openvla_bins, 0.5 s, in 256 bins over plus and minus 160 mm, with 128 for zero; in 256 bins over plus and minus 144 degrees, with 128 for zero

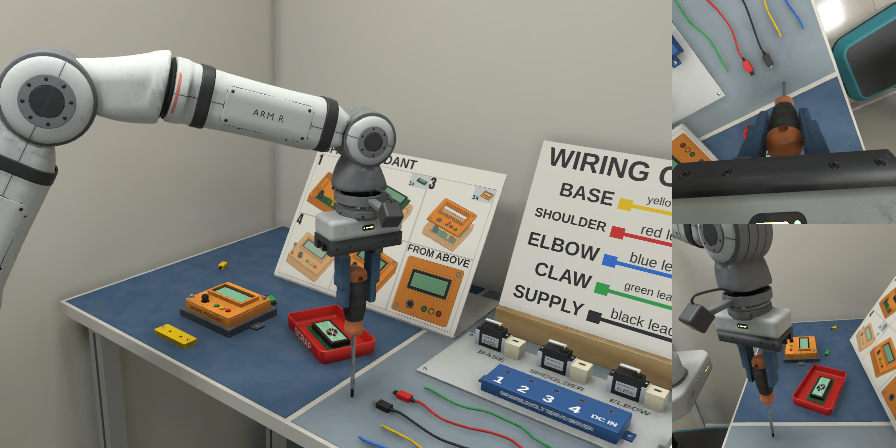R 28 98 954, -3 95 32, -88 13 -46, 32. Camera 566, 2 -95 -32

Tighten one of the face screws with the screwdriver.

123 86 119 128 126 127 51
